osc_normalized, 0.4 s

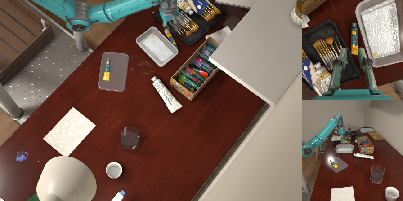R 790 390 75, 19 -1 -98, -45 -89 -7, 28. Camera 1281 -430 1692, -20 29 -93, 78 63 3

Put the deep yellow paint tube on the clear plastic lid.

[0.053, -0.015, -0.041, -0.006, 0.046, -0.001, 0.42]
